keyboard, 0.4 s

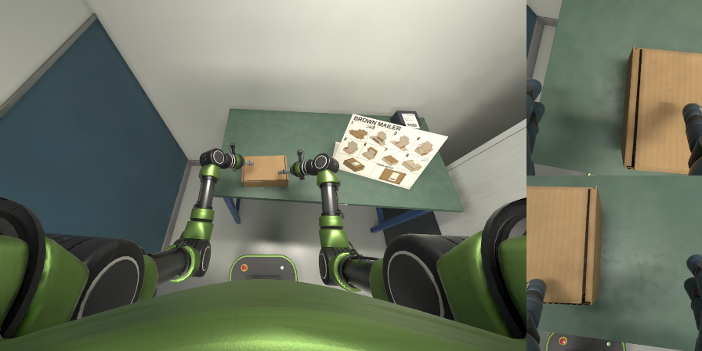R 156 815 460, -4 89 45, 99 -2 14, 126, tips 0 -75 146, 12 74 147, -12 74 147. L -131 814 497, -4 89 45, 100 3 3, 126, tips 0 75 146, 12 -74 147, -12 -74 147. Base. Head 0 62. Camera 937, 0 88 47, 100 0 0

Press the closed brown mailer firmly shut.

R> d47 f31 s1 i2 e4 j4 L> a54 f27 s37 i2 l4
